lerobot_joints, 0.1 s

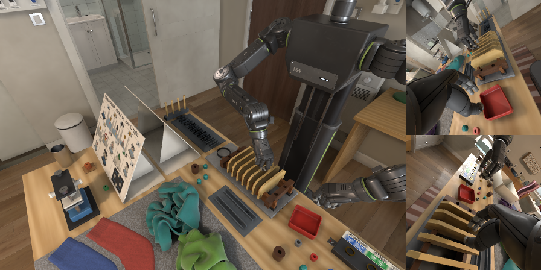R joints 54 19 -77 96 56 -63 -2, 420 70 129, 1 -10 -99, 27 96 -10, 20, tips 13 23 104, 20 55 106, 5 55 105, -9 35 54, -18 34 48. L joints 85 78 -115 106 115 -34 -55, 404 309 143, 0 -1 -100, -47 88 -1, 25, tips 13 -21 105, 20 -57 106, 6 -58 105, -9 -34 55, -18 -32 50. Torso joints 816. Base. Camera 917 368 734, -46 -61 -65, -79 61 -2
{"right_j1.pos": 53.8, "right_j2.pos": 18.5, "right_j3.pos": -76.7, "right_j4.pos": 96.3, "right_j5.pos": 56.4, "right_j6.pos": -62.5, "right_j7.pos": -2.1, "right_grip.pos": 24, "right_thumb_x.pos": 12.6, "right_thumb_y.pos": 23.0, "right_thumb_z.pos": 104.2, "right_index_x.pos": 19.8, "right_index_y.pos": 55.4, "right_index_z.pos": 105.7, "right_middle_x.pos": 5.0, "right_middle_y.pos": 55.2, "right_middle_z.pos": 105.4, "right_ring_x.pos": -8.5, "right_ring_y.pos": 34.5, "right_ring_z.pos": 54.4, "right_little_x.pos": -18.3, "right_little_y.pos": 33.5, "right_little_z.pos": 47.7, "left_j1.pos": 84.8, "left_j2.pos": 78.0, "left_j3.pos": -115.0, "left_j4.pos": 105.8, "left_j5.pos": 114.9, "left_j6.pos": -34.3, "left_j7.pos": -55.3, "left_grip.pos": 31, "left_thumb_x.pos": 12.8, "left_thumb_y.pos": -20.6, "left_thumb_z.pos": 104.7, "left_index_x.pos": 19.6, "left_index_y.pos": -57.4, "left_index_z.pos": 105.8, "left_middle_x.pos": 5.6, "left_middle_y.pos": -58.2, "left_middle_z.pos": 105.2, "left_ring_x.pos": -8.7, "left_ring_y.pos": -33.8, "left_ring_z.pos": 55.0, "left_little_x.pos": -18.1, "left_little_y.pos": -32.4, "left_little_z.pos": 49.8, "t1.pos": 816.1, "forward.pos": 0.0, "left.pos": 0.0, "turn_left.pos": 0.0}

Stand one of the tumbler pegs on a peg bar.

{"right_j1.pos": 51.4, "right_j2.pos": 30.5, "right_j3.pos": -74.8, "right_j4.pos": 106.2, "right_j5.pos": 51.4, "right_j6.pos": -62.2, "right_j7.pos": 8.4, "right_grip.pos": 25, "right_thumb_x.pos": 12.8, "right_thumb_y.pos": 22.8, "right_thumb_z.pos": 104.1, "right_index_x.pos": 19.8, "right_index_y.pos": 55.3, "right_index_z.pos": 105.7, "right_middle_x.pos": 5.0, "right_middle_y.pos": 55.3, "right_middle_z.pos": 105.4, "right_ring_x.pos": -8.5, "right_ring_y.pos": 33.5, "right_ring_z.pos": 55.3, "right_little_x.pos": -18.1, "right_little_y.pos": 33.6, "right_little_z.pos": 48.4, "left_j1.pos": 84.8, "left_j2.pos": 78.0, "left_j3.pos": -115.0, "left_j4.pos": 105.7, "left_j5.pos": 114.9, "left_j6.pos": -34.3, "left_j7.pos": -55.4, "left_grip.pos": 31, "left_thumb_x.pos": 12.1, "left_thumb_y.pos": -21.0, "left_thumb_z.pos": 104.7, "left_index_x.pos": 19.5, "left_index_y.pos": -57.4, "left_index_z.pos": 105.8, "left_middle_x.pos": 5.6, "left_middle_y.pos": -58.2, "left_middle_z.pos": 105.2, "left_ring_x.pos": -8.8, "left_ring_y.pos": -33.7, "left_ring_z.pos": 54.4, "left_little_x.pos": -17.8, "left_little_y.pos": -32.4, "left_little_z.pos": 49.8, "t1.pos": 816.3, "forward.pos": 0.0, "left.pos": 0.2, "turn_left.pos": 0.0}
